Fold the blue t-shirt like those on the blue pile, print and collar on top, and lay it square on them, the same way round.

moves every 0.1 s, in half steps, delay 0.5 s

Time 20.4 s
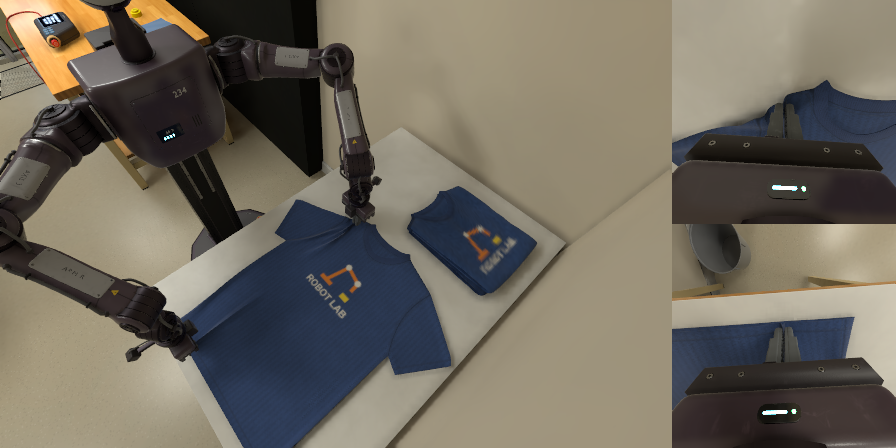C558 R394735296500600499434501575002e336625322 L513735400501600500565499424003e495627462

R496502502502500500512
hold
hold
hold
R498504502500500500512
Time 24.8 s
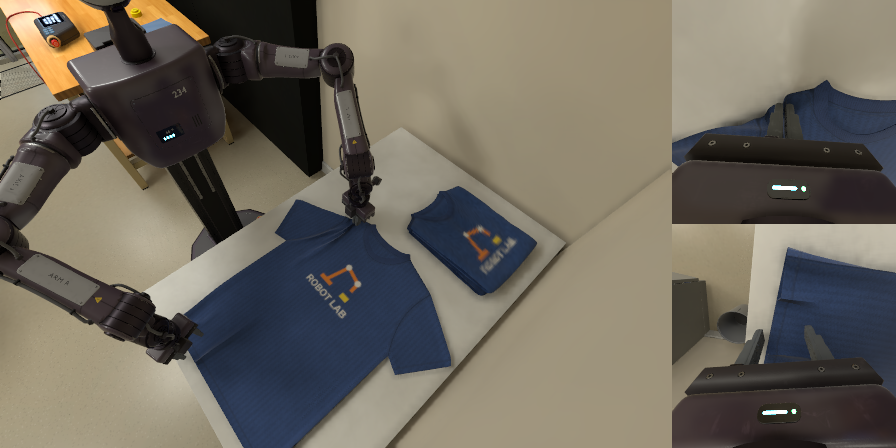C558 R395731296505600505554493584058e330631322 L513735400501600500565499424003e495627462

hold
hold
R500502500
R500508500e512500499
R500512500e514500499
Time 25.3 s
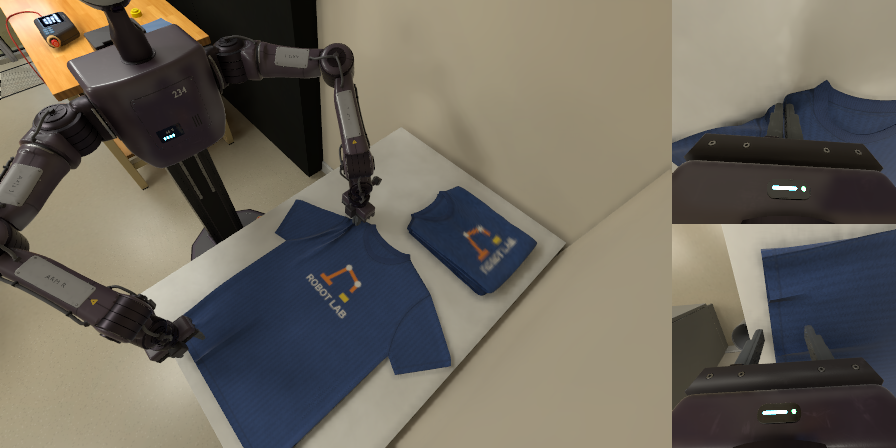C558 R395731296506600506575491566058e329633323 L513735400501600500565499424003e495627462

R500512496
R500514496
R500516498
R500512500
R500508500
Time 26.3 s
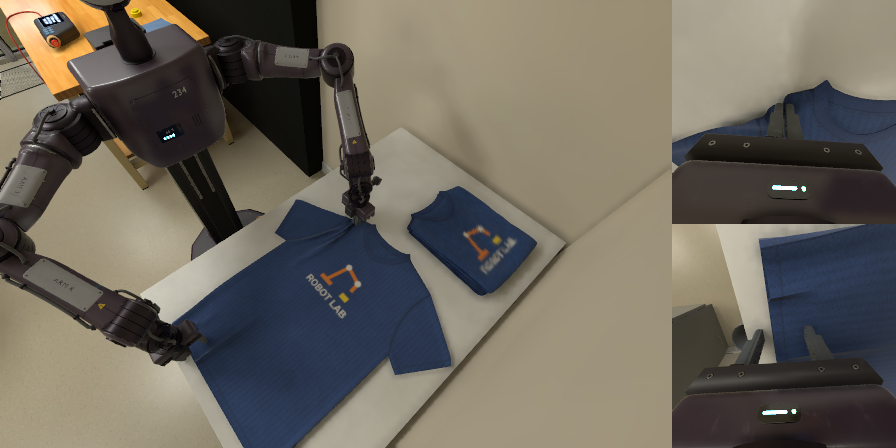C558 R395735295506600505575492566058e331634322 L513735400501600500565499424003e495627462

hold
hold
hold
hold
R498506498496498502500
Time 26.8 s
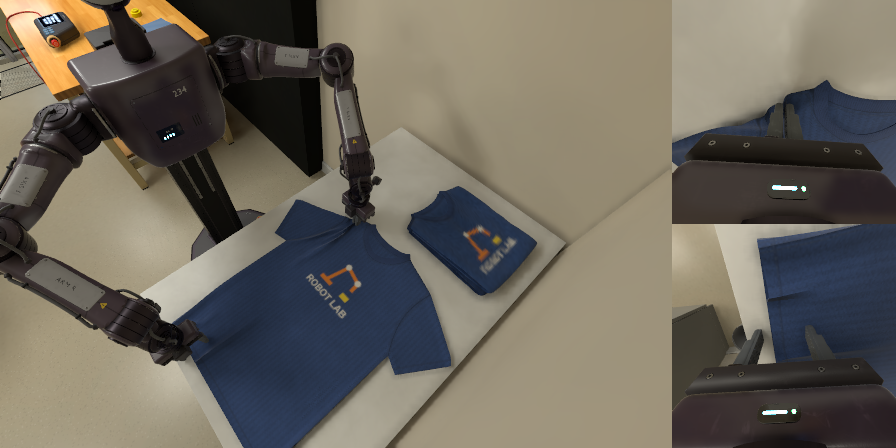C558 R396735295506600506575492565061e332634322 L513735400501600499565499424003e495627462

R498506498494498504494
R500504500
R502504502500500500489
R504502504
R506502504500500498484
R506502506
R506502506502498498495
R505502508
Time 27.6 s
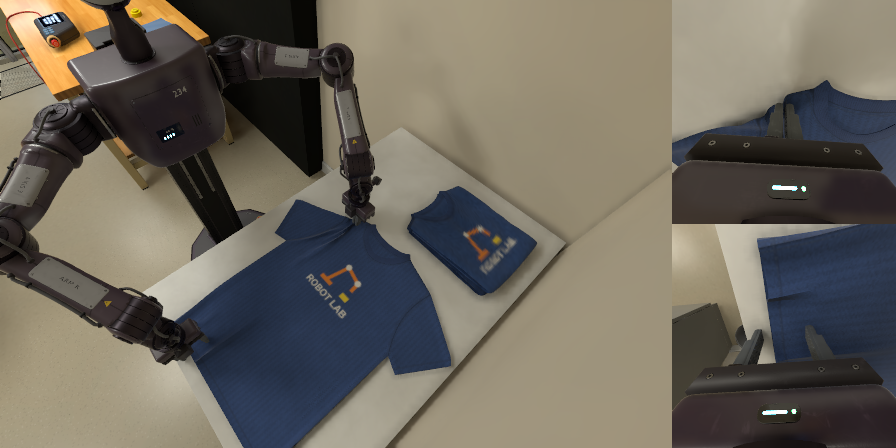C558 R396736295503600503575496566061e333634322 L513735400501600500565499424003e495627462

R506502506500500498494
R505502508
R503502508502500498495
R505502508
R504502506502500498495
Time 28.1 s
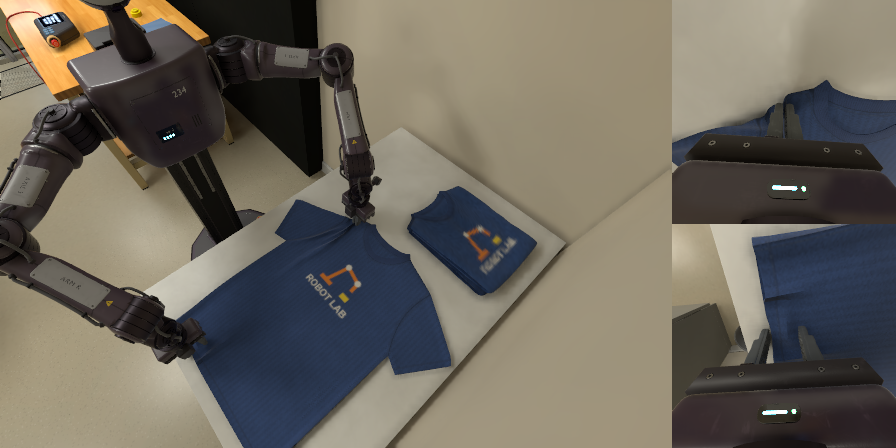C558 R397736295504600503575495566040e334634322 L513735400501600500565499424003e495627462

R505502508502500496500
R504502506
hold
R504502506
hold
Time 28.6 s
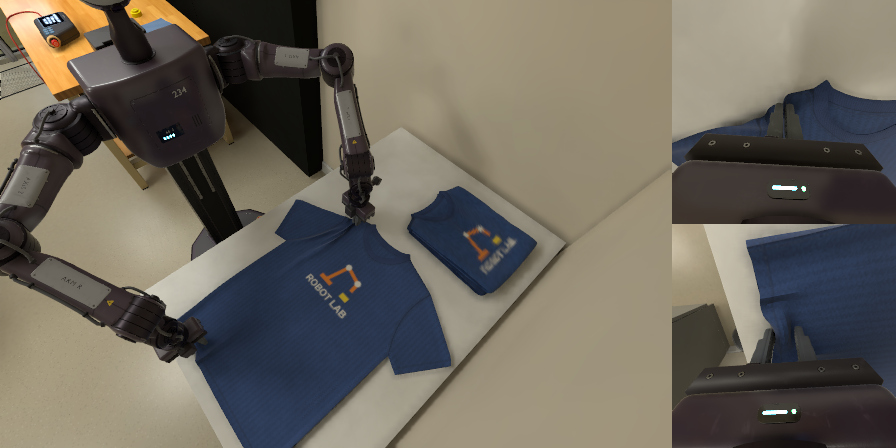C558 R398736296504600504575494566030e334634322 L513735400501600500565499424003e495627462

hold
R505502508502500496495
R507502511504500496490
R507502511504498496500
R507502509504498494490
R507502509504500494492
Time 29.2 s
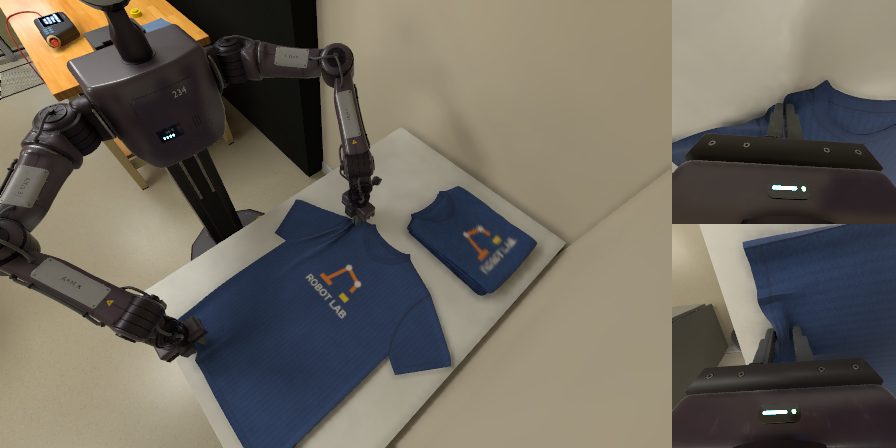C558 R398736297506600505575493566025e333634322 L513735400501600500565499424003e495627462

R505502508504500496495
hold
R500502504500500498500
hold
R500502504
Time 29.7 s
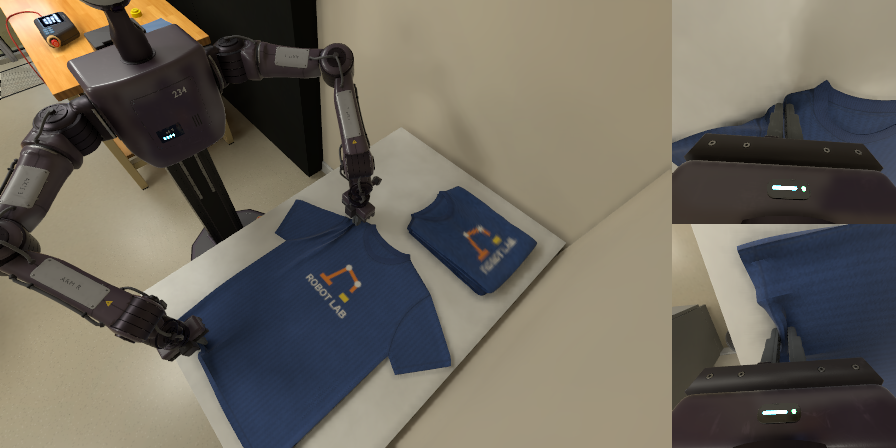C558 R400736298509599508574488566007e333635322 L513735400501600500565499424003e495627462

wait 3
R502494502 L500496504
R502486500 L502488502500500500500
R502478498 L504480498498500498500
R502474496498500498500 L504474496
R504470496 L504468496498500498500
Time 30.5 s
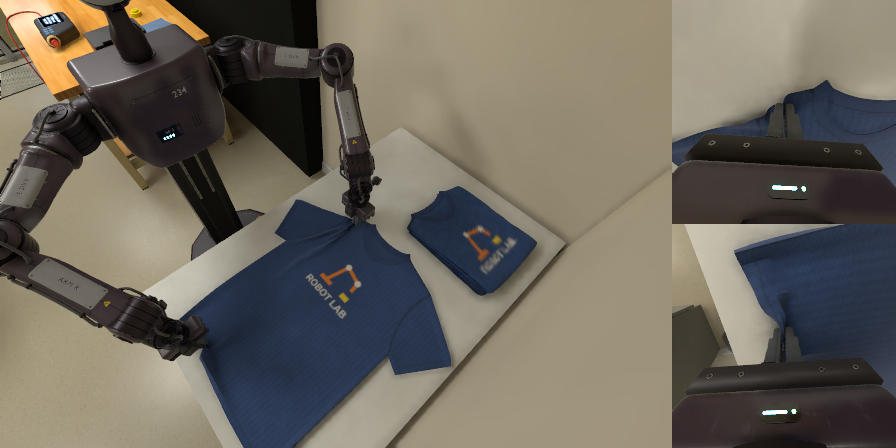C558 R400736299511599508574486566005e332635322 L513735400501600500565499424003e495627462

R504466494498500498500 L504466496498500498500
R506464494498500498500 L506464494498500498500e498480496
R507462492496500498500e504478500 L507462492496500498500
R507458492496500498500 L507458492
R507456492496500498500 L509456493498500498500
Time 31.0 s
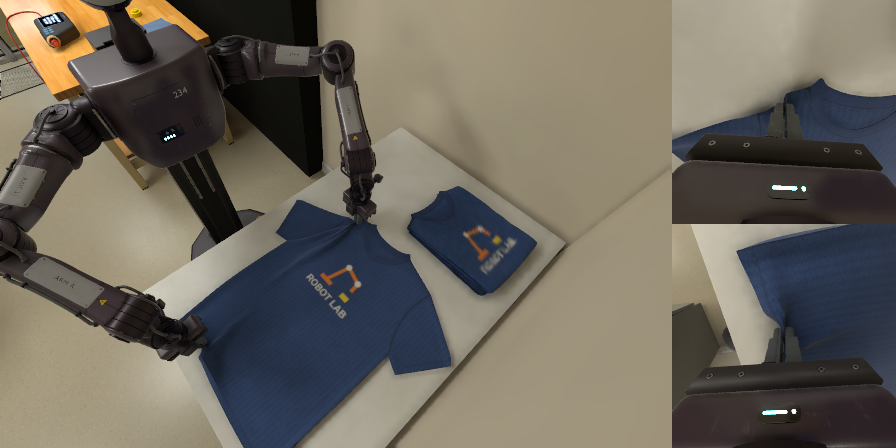C558 R401731298511599508574486566004e331634322 L514731399502600499565498424003e495626463

R507454492 L509454493496500498500
R507454490498500498500 L509454491496500498500
R507452490496500496500 L509452491498500496500
R507450490 L509450491496500496500
R507448490496500498500 L507450490
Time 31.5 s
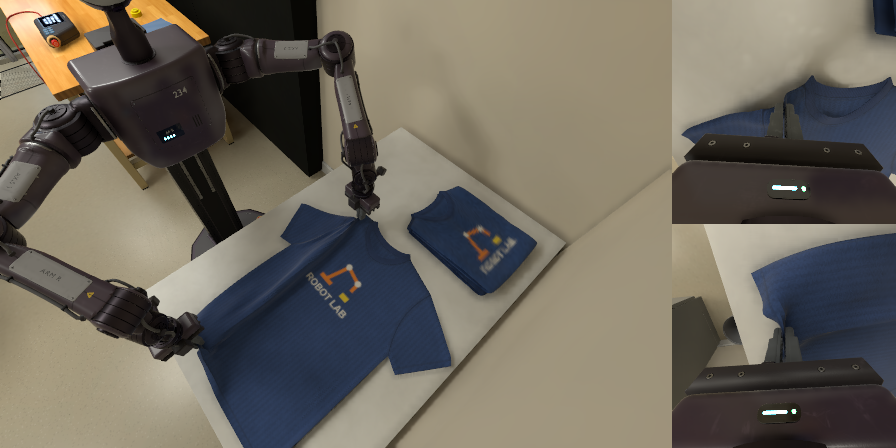C558 R404721295514599505574486566004e330629322 L516720397503600496565495424003e495621465

R509450493496500498500 L509450491496500498500
R509450491496500498500e508470503 L509448491496500496500
R509448491496500496500e512464503 L509448491e495478492
R509448491e510470503 L509450493496500498500e495476490
R507450492496500498500e514472503 L509450491496500496500
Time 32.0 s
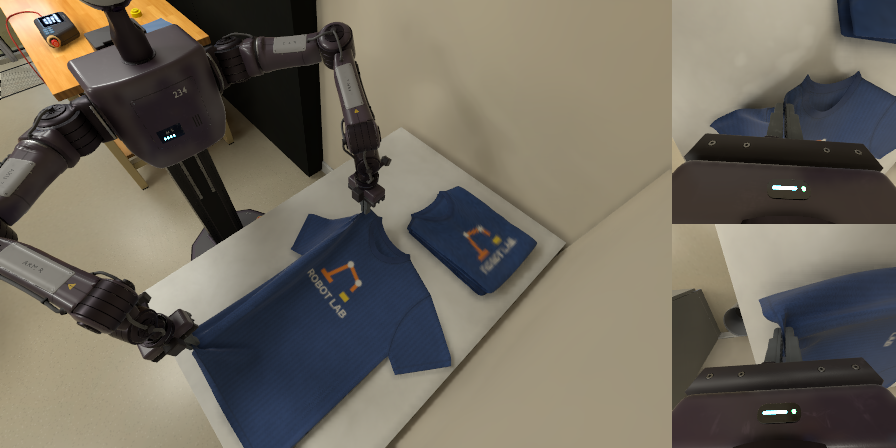C558 R406707292516599503573486567004e329624323 L519707394506600493565491425003e495616467

R507452492496500498500e514468505 L509452491496500496500
R507452492496500498500e513464507 L509452491
R507454490496500498500e513466507 L507454492496500498500
R507456490496500498500e514476505 L507454492
R507458492e514482505 L507458492498500496500
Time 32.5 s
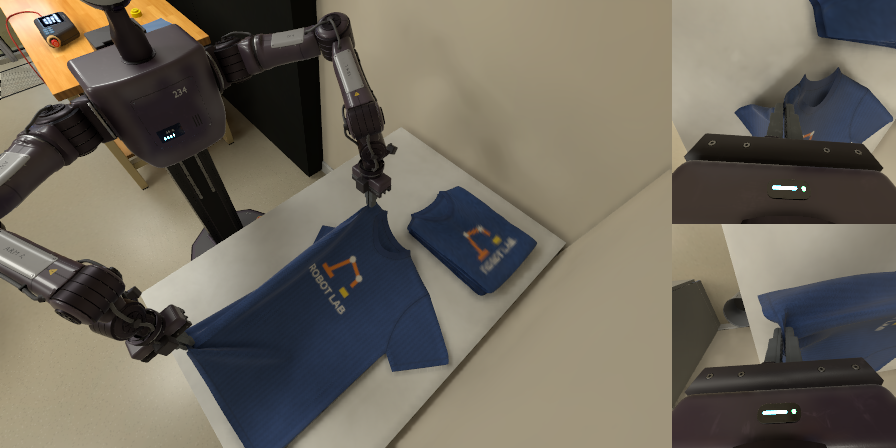C558 R409694289519598500573486567004e329617323 L522694391509599490565487425003e493610467

R506460494498500498500e514484505 L507460492496500496500e491478487
R504462494498500498500e512480505 L506462494e489474487
R502466494498500498500e511476507 L504464496498500498500e491478485
R504468496496500498500e513478507 L504470496498500498500
R504472496 L504474496498500498500
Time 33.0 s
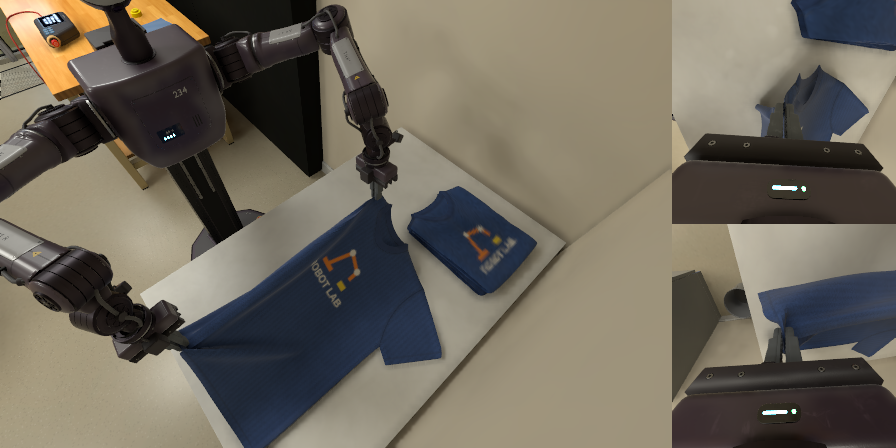C558 R411681286521598496573487567004e330608325 L524681388511599487564483425003e492606467

R502476496498500498500 L502476496498500498500
R502480498 L502480496
L500488500
R498496502
hold
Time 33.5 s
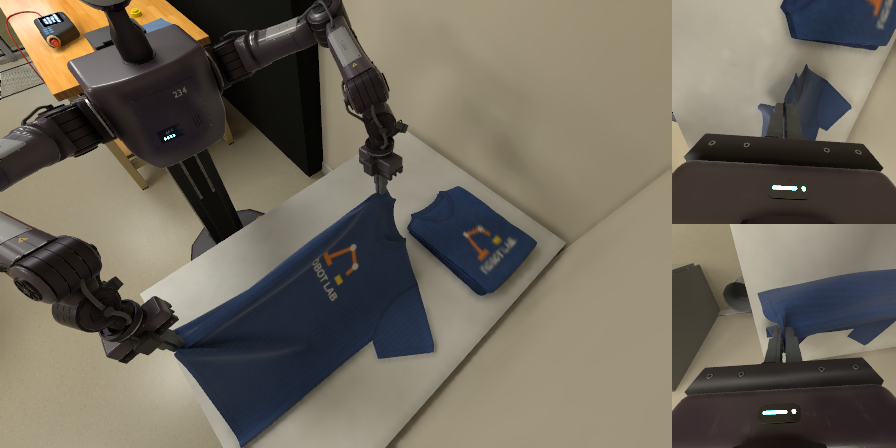C558 R413672285523597494572487568004e332602327 L526672386513598485564480426003e490600465

hold
hold
hold
hold
hold
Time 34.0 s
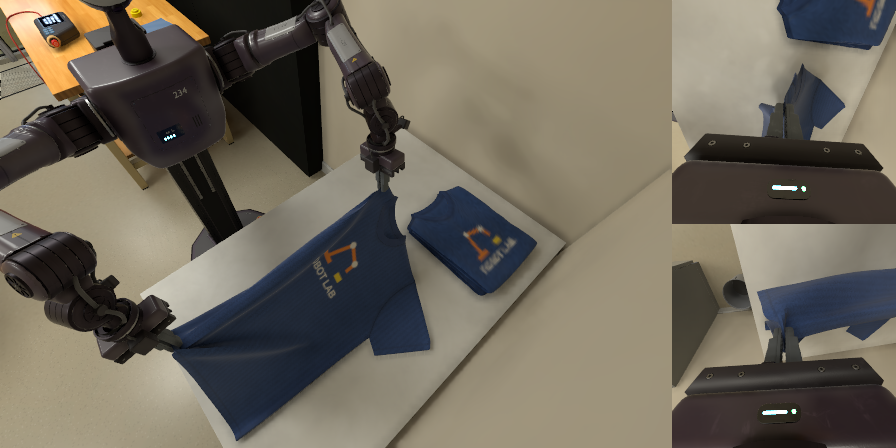C558 R413669284524597494572486568004e332601327 L527669385514598485564479426003e489599465

hold
L498498502498500500500
hold
hold
hold
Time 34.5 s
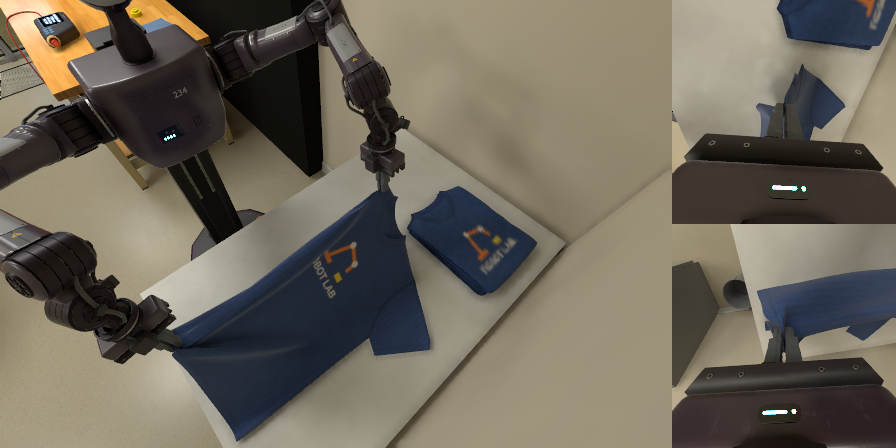C558 R414669284524597494572486568004e332601327 L527669385514598485564479426003e489599465

hold
hold
hold
hold
R498504502 L500504502
R498510504 L500510502
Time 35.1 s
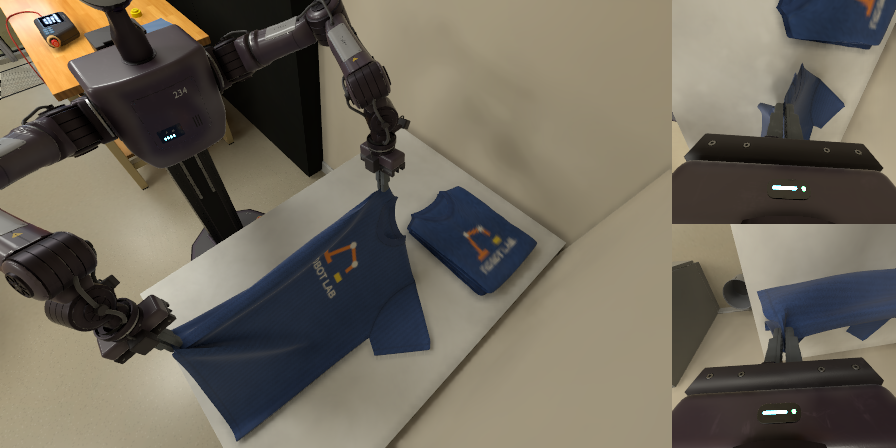C558 R414669284524597494572486568004e332601327 L527669385514598484564479426003e489599465

R498516504498500500500 L498516504498500498500
R496518504 L496518504
R496518504498500498500 L496520504
R496520504 L498522504
R496524506498500498500 L498522504498500498500
R494524506 L496524506
R491524507498500498500 L495524508496500496500
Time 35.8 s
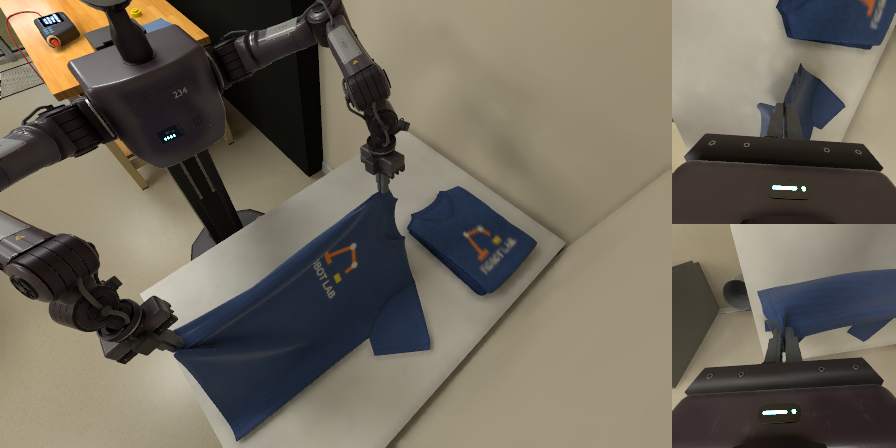C558 R414672284524597493572487568004e332602327 L527671385514598484564478426003e490600466

R491526509496500496500 L493526508494500496500
R489526513496500496500 L491526511
R489526515496500498500 L489528513496500498500
R487528517494500496500 L487530515494500496500e503508518
R482532519494500496500 L485530517494500496500e502510520
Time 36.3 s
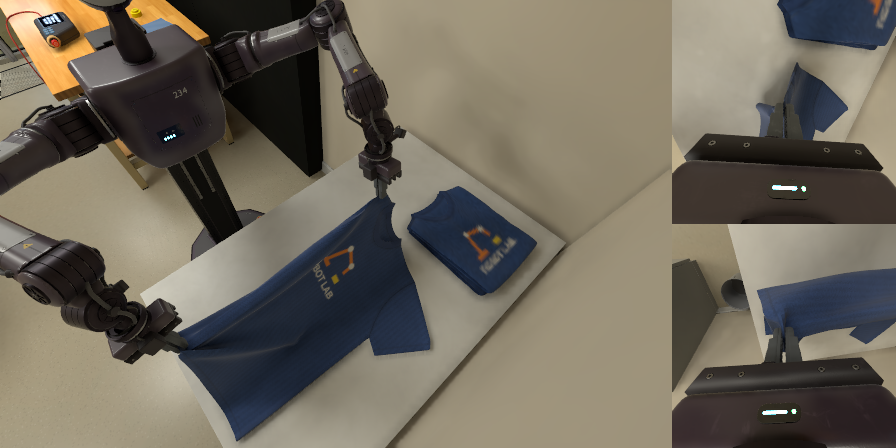C558 R413678285525596492572487568004e329606326 L527678385515597483564477426003e491603467

R480530521496500496500 L480528521494500496500
R480530525496500496500e474510504 L480532525496500496500
R478532526496500496500 L480532527496500496500
R476532526494500496500 L478532526494500496500
R474532528 L474532528494500496500
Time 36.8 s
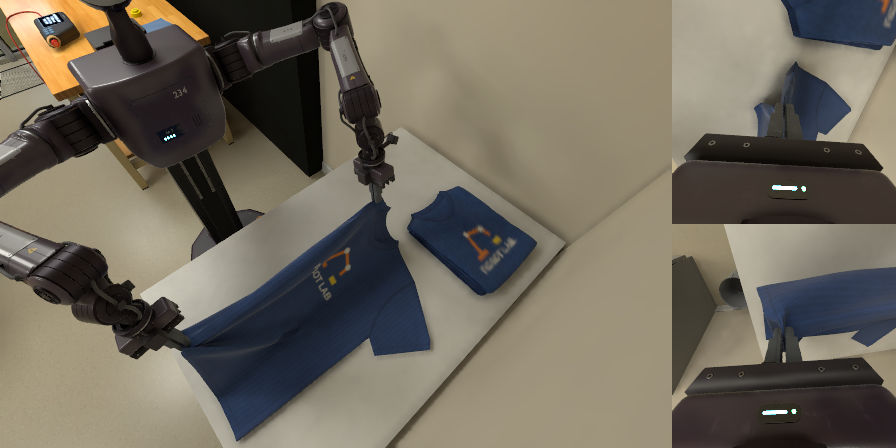C558 R410686288529595488572487569004e322610326 L524686388518596479563472427003e492606474

R474530530496500496500 L474532530494500496500e499532534
R471532532494500496500 L473532532494500496500e499536534
R471532532494500496500 L473530532494500496500
R473530532494500496500 L473530532494500496500
R471532532496500496500 L474532530496500496500
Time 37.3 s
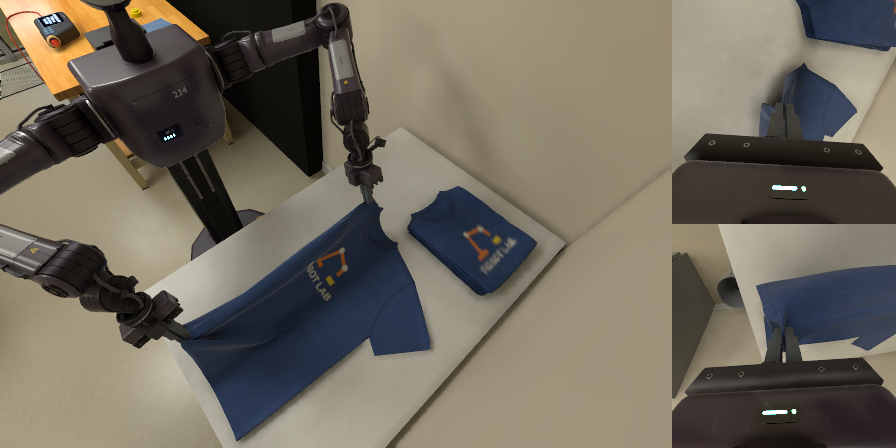C558 R405695294532593484571487569004e312615327 L519695394522594475562467429003e493612483

R474528528496500496500 L474528528494500496500
R476528528494500496500 L476528528494500496500
R476528528492500493500e467528517 L478528528494500496500
R476528526492500493500 L478526526492500493500
R476526526492500493500 L476526526492500493500
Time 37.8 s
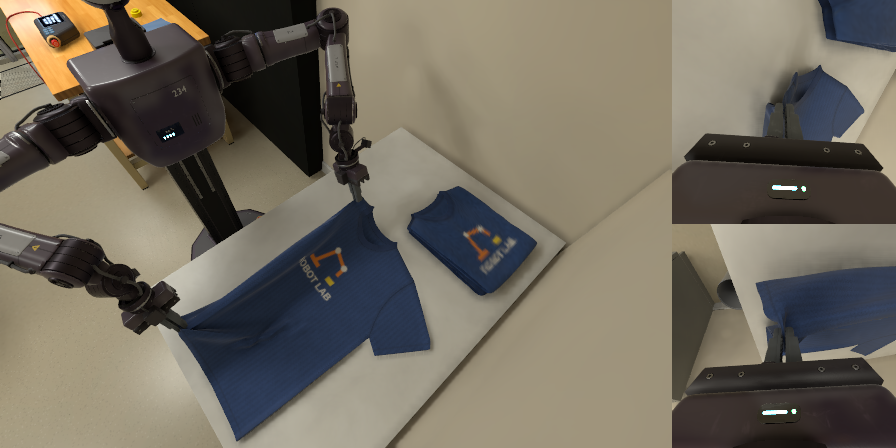C558 R397705302536591480571488570004e302620331 L512705402526592470560461430003e492619494

R476524526494500494500 L478526526492500493500
R476524528494500494500 L478524526492500495500
R478522526492500495500 L480522525492500495500
R485512515 L487512515
hold
